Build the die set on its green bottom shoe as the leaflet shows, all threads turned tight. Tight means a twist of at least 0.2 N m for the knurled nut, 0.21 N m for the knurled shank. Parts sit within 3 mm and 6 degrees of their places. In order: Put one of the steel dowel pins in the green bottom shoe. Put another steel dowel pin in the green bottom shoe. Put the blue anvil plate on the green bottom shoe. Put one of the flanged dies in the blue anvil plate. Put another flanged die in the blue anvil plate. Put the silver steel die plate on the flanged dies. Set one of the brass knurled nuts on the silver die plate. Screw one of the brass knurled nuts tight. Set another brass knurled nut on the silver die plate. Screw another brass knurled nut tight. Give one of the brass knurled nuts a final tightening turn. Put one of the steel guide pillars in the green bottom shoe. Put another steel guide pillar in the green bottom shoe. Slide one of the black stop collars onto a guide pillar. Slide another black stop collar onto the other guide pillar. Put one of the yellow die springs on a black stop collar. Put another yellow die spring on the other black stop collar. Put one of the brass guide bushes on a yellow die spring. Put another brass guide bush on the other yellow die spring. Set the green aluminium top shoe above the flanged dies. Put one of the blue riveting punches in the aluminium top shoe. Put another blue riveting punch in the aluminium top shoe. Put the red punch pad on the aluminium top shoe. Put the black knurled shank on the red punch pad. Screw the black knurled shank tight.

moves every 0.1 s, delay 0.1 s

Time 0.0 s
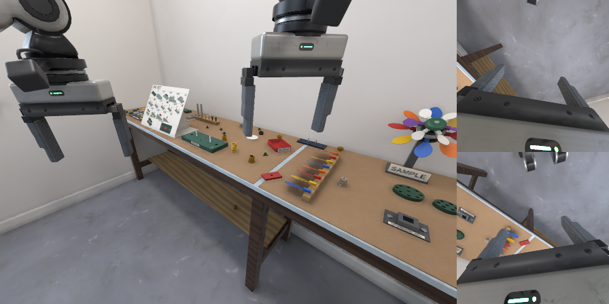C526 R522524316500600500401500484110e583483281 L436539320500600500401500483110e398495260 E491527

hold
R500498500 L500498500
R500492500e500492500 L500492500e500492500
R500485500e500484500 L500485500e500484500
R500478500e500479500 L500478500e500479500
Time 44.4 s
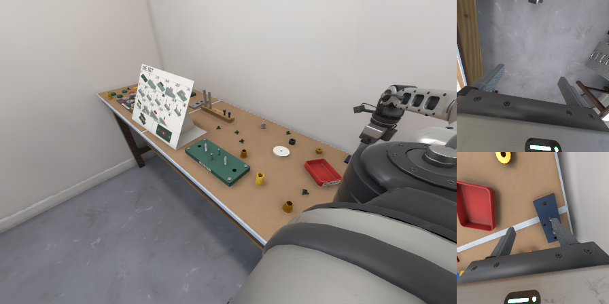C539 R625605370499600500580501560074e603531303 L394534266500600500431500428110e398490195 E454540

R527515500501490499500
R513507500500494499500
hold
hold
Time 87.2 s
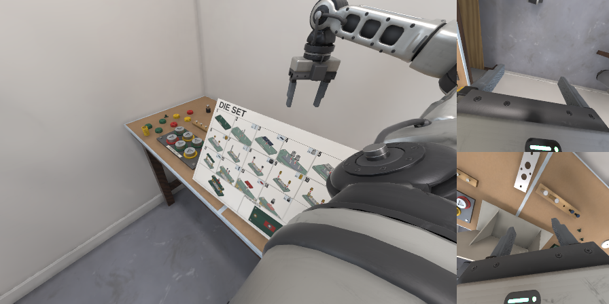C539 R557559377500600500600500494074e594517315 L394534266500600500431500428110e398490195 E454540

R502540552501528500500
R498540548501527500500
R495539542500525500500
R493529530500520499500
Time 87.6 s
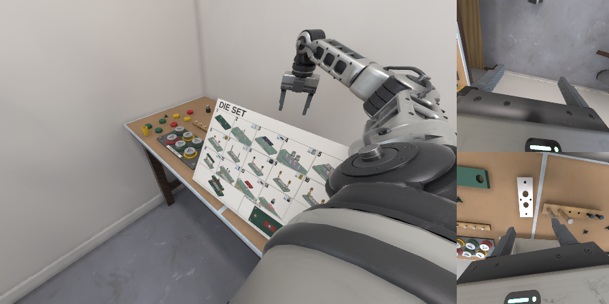C540 R558576398500600500589500454074e582535329 L393534266500600500431500428110e398490195 E454540

R492519518501514499500
R495509509501507500500
hold
hold
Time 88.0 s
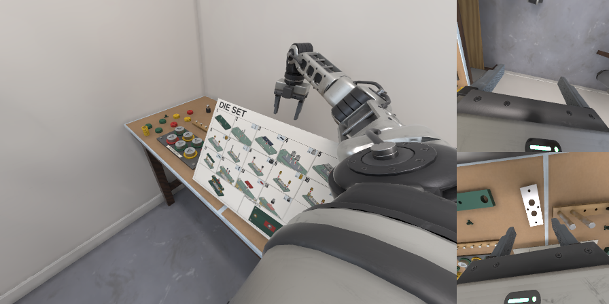C539 R556583405500600499579500439074e571543336 L393534266500600500431500428110e398490195 E454540

hold
Re503494499
hold
R500499501e503490500
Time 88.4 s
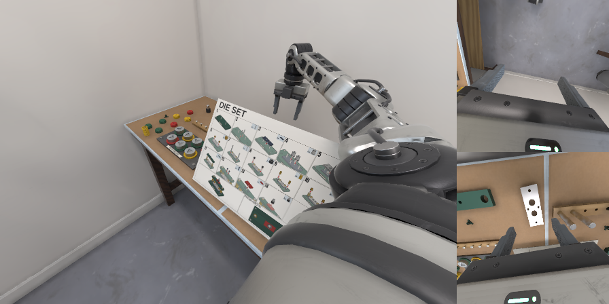C539 R556583405500600500580500439074e571541336 L394534266500600500430500428110e398490195 E454540

R500500500500501500500e505489498
Re505490498
R500500500500500500500
Re501493501
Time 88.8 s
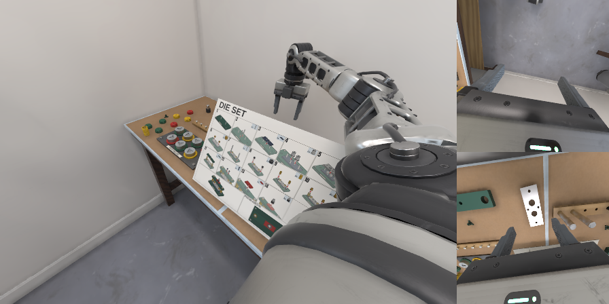C539 R556583405500600500579500439074e572538335 L393534266500600500431500428110e398490195 E454540

hold
Re503491500
hold
Re502492499 Le500501500
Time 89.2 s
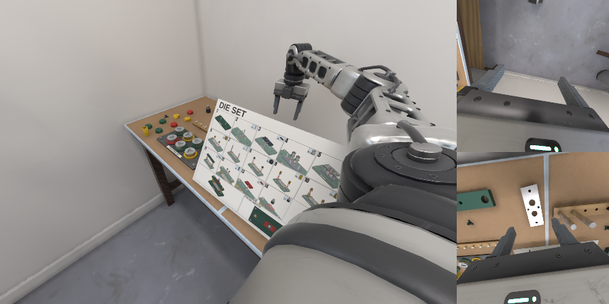C539 R556583405500600500579500439074e573535335 L394534266500600500431500428110e398490195 E454540

hold
Re501493500 Le500501499
hold
R500500500e501492500 Le500500499
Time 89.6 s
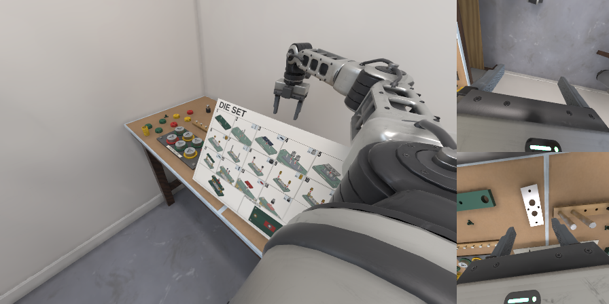C539 R556583405500600500579500439074e573532335 L394534266500600500431500428110e398490195 E454540

Re499492500
hold
Re500494500 Le500500500
hold
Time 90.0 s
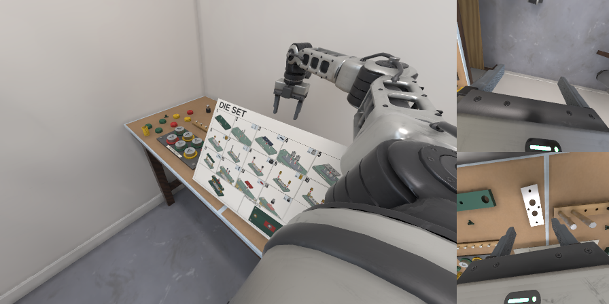C539 R556583405500600500579500439074e573530335 L394534266500600500431500428110e398490195 E454540

Re499492499
hold
Re499492499
Re498490500
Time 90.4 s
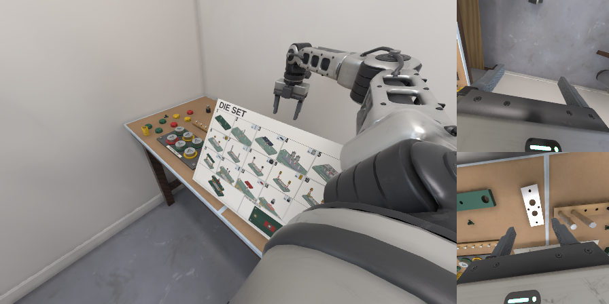C539 R556583405500600500579500439074e573526335 L394534266500600500431500428110e398490195 E454540

Re498488499
hold
hold
hold
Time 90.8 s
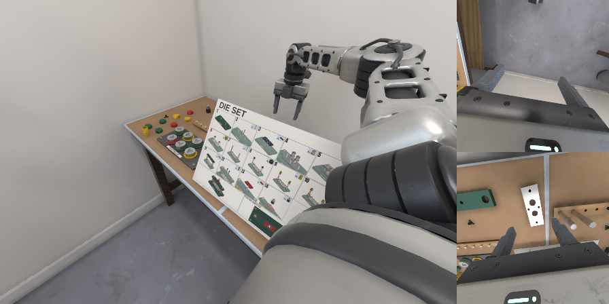C539 R556583405500600500579500439074e572523335 L394534266500600500431500428110e398490195 E454540

R500511499
R500522499
R501535500e499514502
R500543501e496518504
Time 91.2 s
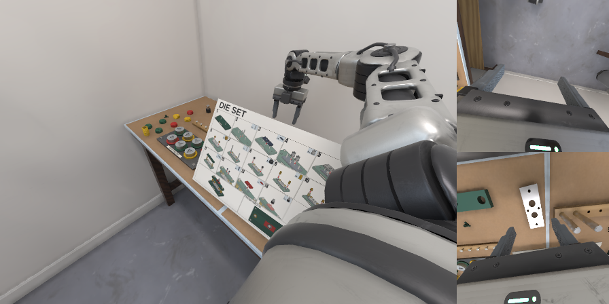C539 R556589405500600500579500439074e572524335 L394534266500600500431500428110e398490195 E454540

R501546500e495518505
R499543500e493516505
R500535500e493514504 Le499501500
R500525500
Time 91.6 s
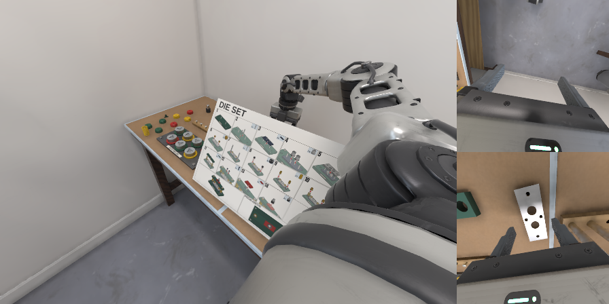C539 R556608405500600500579500439074e570531337 L394534266500600500431500428110e398490195 E454540

R500513500
hold
hold
hold
hold
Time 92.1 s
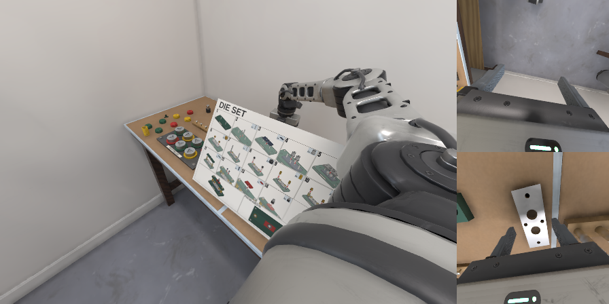C539 R556613405500600500579500439074e568534338 L394534266500600500431500428110e397491195 E454540

hold
Re498495502
hold
Re495493502 Le501499500
hold
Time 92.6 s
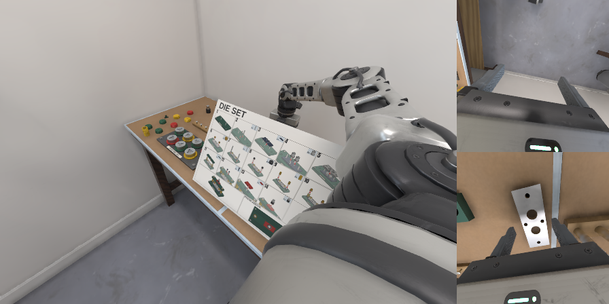C539 R556614405500600500579500439074e567533338 L393534266500600500431500428110e397491195 E454540

Re495492502 Le501500500
hold
hold
hold
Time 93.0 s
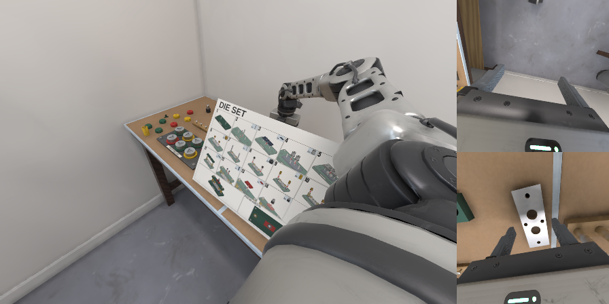C539 R556613405500600500579500439074e565530339 L394534266500600500431500428110e398490195 E454540

R500505498
R500510497500501500500
R500515498
R500516499
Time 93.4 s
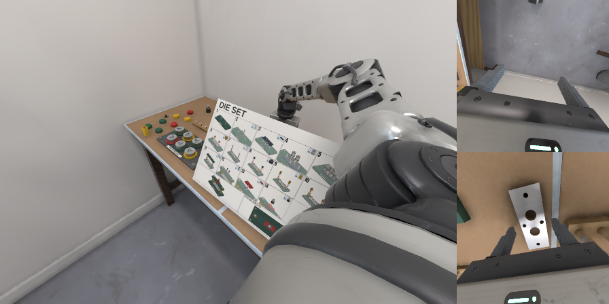C539 R556616404500600500579500438074e565531339 L394534266500600500431500428110e398490195 E454540

R500512500e497510500
R500507500e500508500
Re501504500
R500501500
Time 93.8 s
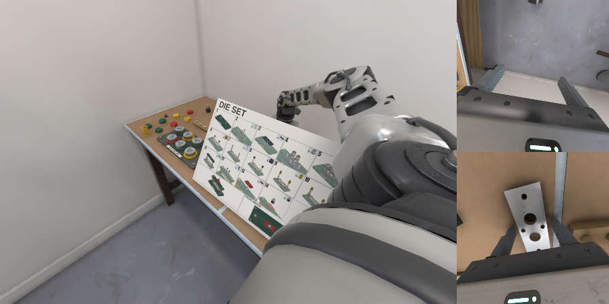C539 R556620404500600500579500438074e564534339 L394534266500600500430500428110e398490195 E454540

hold
hold
R500500500500500500460
R500500500500500500460
R500500500500500500460
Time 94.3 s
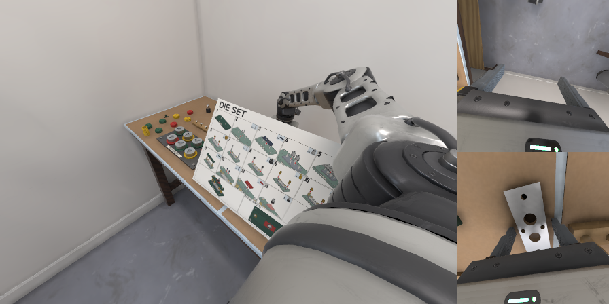C539 R556621404500600500579500438072e564535339 L394534266500600500431500428110e398490195 E454540

R500500500500500500490
R500500500500500500490
R500500500500500500490
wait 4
R500489500
R500476500e513495494 Le500500499
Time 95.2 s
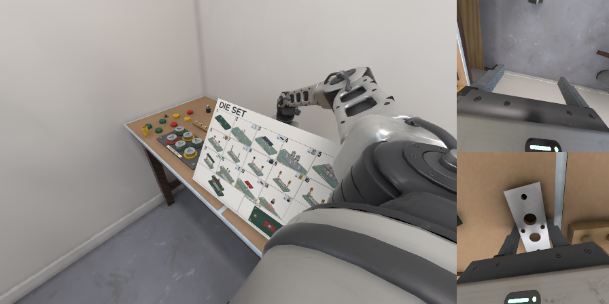C539 R556620404500600500579500438054e564535339 L393534266500600500431500428110e398490195 E454540

R499461500e518493492
R500449500e518489492
R500445501e515489492
R500446500
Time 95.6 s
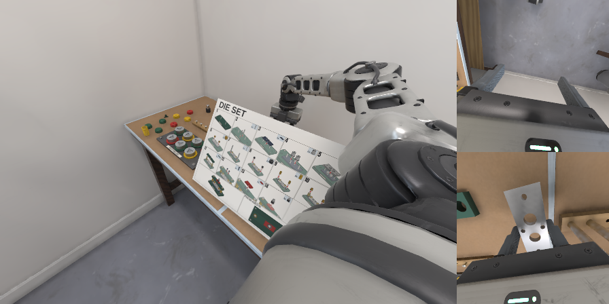C540 R556603404500600500579500438054e571531336 L394534266500600500431500428110e398490195 E454540

R499451500
R498457499
R493470494
R487483487
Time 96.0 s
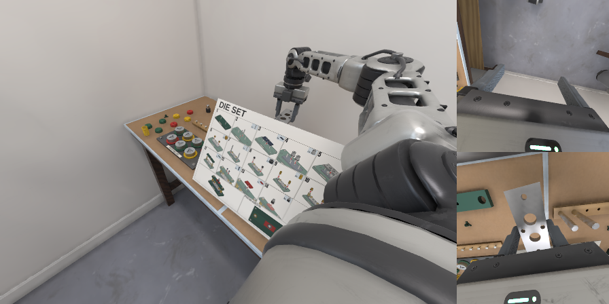C540 R556584404500600500579500438054e574528334 L394534266500600500431500428110e398490195 E454540

R478492478
R470497470
R466499466
R466500466
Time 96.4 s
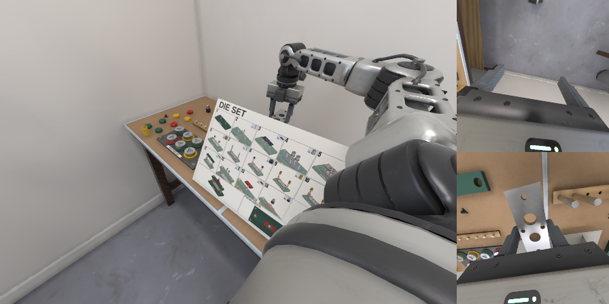C540 R546582393500600500579500438054e580529331 L393534266500600500431500428110e398490195 E454540

R473501472
R481501480
R490500490
hold
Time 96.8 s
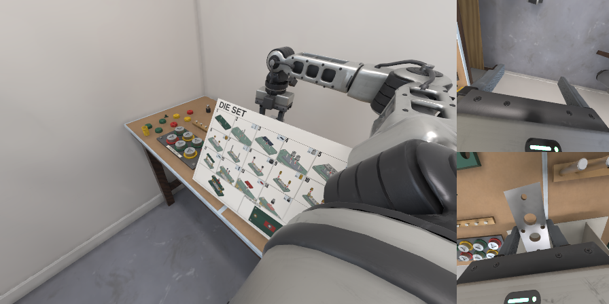C540 R535583383500600500579500438054e583531328 L394534266500600500431500428110e398490195 E454540

hold
hold
B499500500
B492500496
R500497499 B480500491
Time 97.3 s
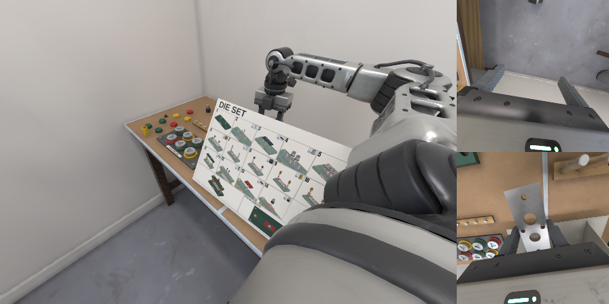C540 R535583383500600500579500438054e583531329 L394534266500600500431500428110e398490195 E454540

B465501484
B453501479
R502497498 B444501475
B440501473
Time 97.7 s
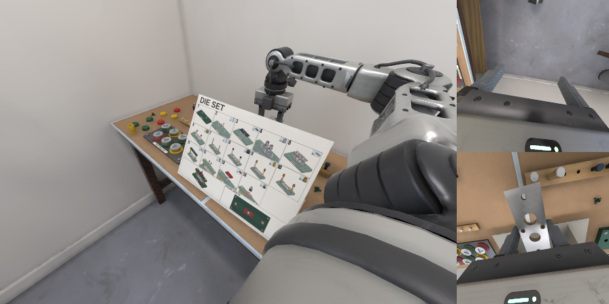C540 R535583382500600500579500438054e580531331 L394534266500600500431500428110e396490196 E454540

L501500500 B439502472
B442502473
B449501476
B459500481
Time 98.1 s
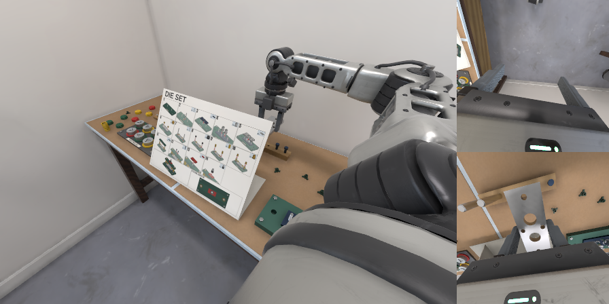C539 R535583382500600500579500438054e580531331 L394534266500600500431500428110e396490196 E454540

R498498501 L498500500 B471500487
B485501493
B492501500
R498499501 B487500507
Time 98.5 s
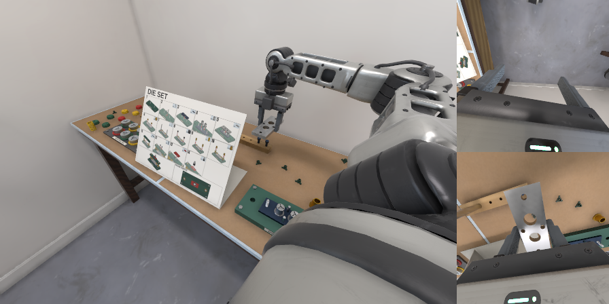C539 R535583383500600500579500438054e582531329 L393533266500600500431500428110e397490195 E454540

B473499514
B458499519
L502499497 B446499523
R500497499 B440499526
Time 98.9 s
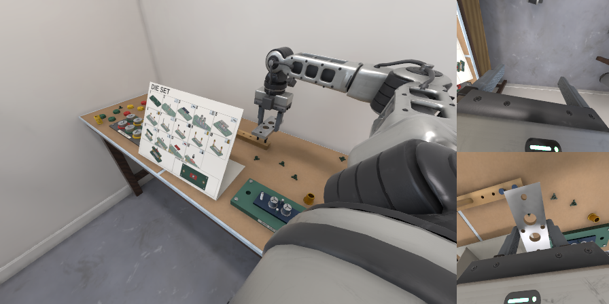C540 R535583383500600499579500438054e583531328 L394534266500600500430500428110e398490195 E454540

B438498528
L500500499 B441498527
B447499524
B456499520
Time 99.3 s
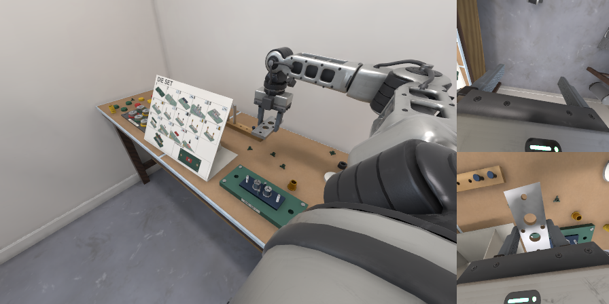C539 R535583383500600500579500438054e581531330 L393534266500600500431500428110e395490198 E454540

B468499515
R500498500 L500500501 B482500509
B492500503
B488500500
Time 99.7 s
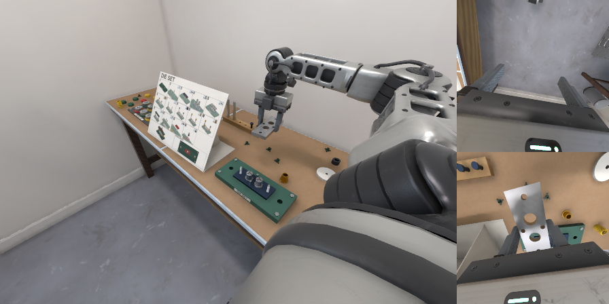C539 R535583383500600500579500438054e582531329 L394534266500600500431500428110e397490195 E454540

B474500499
B458500500
L502498497 B447500500
B442500500
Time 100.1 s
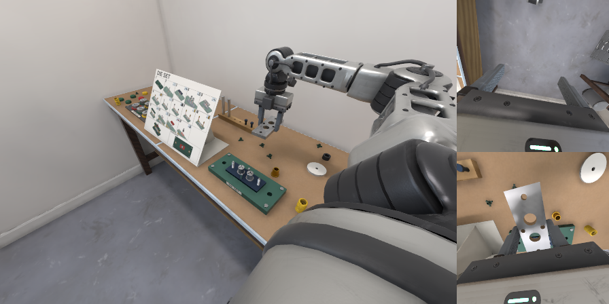C540 R535583382500600499579500438054e581531330 L394534266500600500430500428110e396490197 E454540

R500498500 B442500500
B447500500
B456500500
B469500500
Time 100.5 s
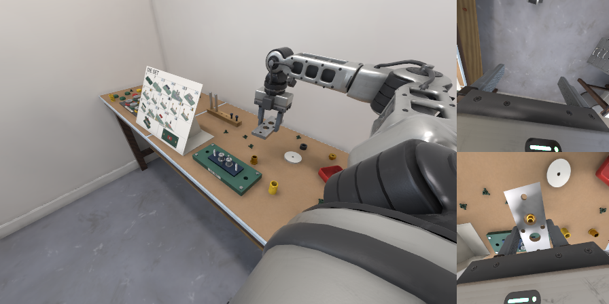C539 R535583383500600500579500438054e581531330 L393534266500600500431500428110e396490197 E454540

B484500500
hold
hold
hold
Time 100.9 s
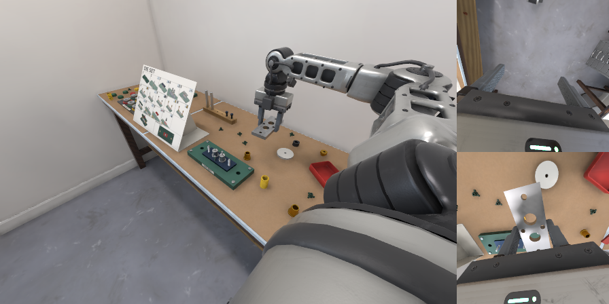C540 R535583383500600500579500438054e583531328 L394534266500600500431500428110e398490195 E454540

hold
hold
hold
R499498500500499500500
R496499499500494500500
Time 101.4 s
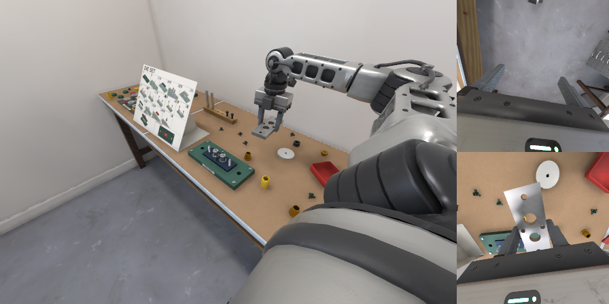C540 R535583383500600500579500438054e583531328 L393534266500600500431500428110e398490195 E454540

R491502498500487500500
R481506496500479500500
R471511494500473500500
R463514494500468500500
